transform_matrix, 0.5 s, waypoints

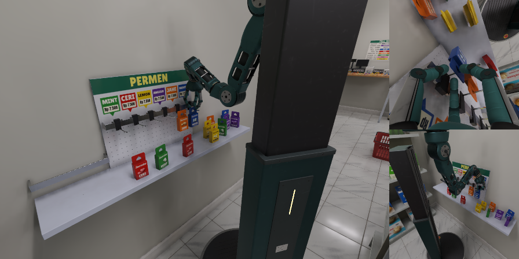R 463 175 224, 10 7 -99, -87 49 -5, 27, tips 0 -22 152, 19 11 153, -19 11 153. Base. Camera -556 385 508, 90 -19 -38, -21 -98 -3
matrix: -0.481 -0.871 0.097 0.463 -0.870 0.488 0.070 0.175 -0.108 -0.050 -0.993 0.224; gripper: 0.027; thumb: 0.000 -0.022 0.152; index: 0.019 0.011 0.153; middle: -0.019 0.011 0.153
base: 0.000 0.000 0.000

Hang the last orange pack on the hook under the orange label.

matrix: -0.483 -0.871 0.091 0.450 -0.869 0.489 0.073 0.137 -0.108 -0.044 -0.993 0.253; index: 0.019 0.012 0.153; middle: -0.018 0.011 0.153
base: 0.000 0.000 0.001
